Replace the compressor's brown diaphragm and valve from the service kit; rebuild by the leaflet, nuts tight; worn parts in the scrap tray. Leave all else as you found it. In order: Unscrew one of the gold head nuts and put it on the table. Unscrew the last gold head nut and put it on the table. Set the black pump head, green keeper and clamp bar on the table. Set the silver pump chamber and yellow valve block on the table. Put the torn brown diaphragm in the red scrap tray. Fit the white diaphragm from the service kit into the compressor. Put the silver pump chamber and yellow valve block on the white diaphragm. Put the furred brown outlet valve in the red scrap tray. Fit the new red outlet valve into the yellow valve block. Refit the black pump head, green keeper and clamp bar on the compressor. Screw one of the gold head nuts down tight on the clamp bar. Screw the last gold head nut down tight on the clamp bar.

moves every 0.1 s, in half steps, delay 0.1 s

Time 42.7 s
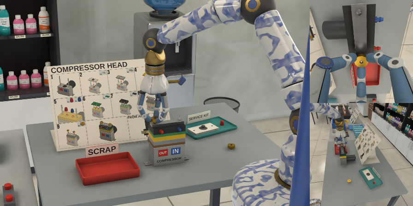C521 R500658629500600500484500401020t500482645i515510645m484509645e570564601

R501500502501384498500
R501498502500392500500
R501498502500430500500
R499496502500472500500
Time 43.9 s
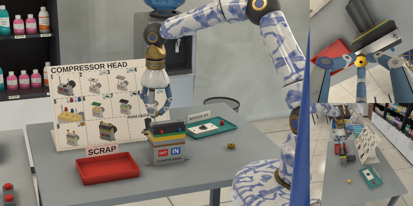C521 R500653629500600500571500430020t500481646i516509645m485509645e574565605

R522494511500532500500
R542498519500560500500i495494497
R561498527500584500500t500509496i493494496m506494497
R576498533500604500500t500510496i491493495m508493496
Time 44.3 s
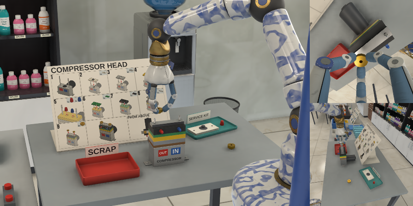C521 R505651632500600500552500415021t500481646i517508646m484508645e577562603

R581498537500614500500t500511495i490492494m509492495
R584500540500618500500t500512495i490491494m510491494
R584504540500618500500t500512494
R584518540500620500500
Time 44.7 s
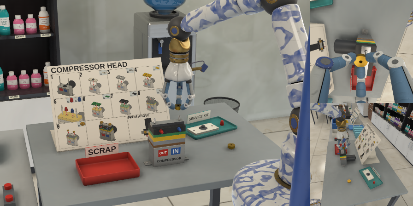C521 R521651639500600500476500403021t500481646i516508645m484508645e583556597

R583536537500618500500
R581562537500614500500
R575582535500606500500
R560594529500584500500
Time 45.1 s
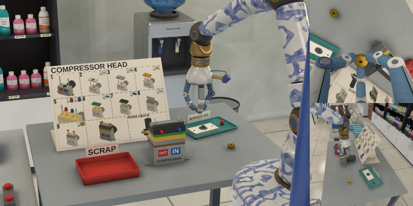C521 R538658647500600500411500455021t500481646i516508645m484508645e587555595

R542596521500560500500
R522596511501534498500
R509594505502514499500
R502586501
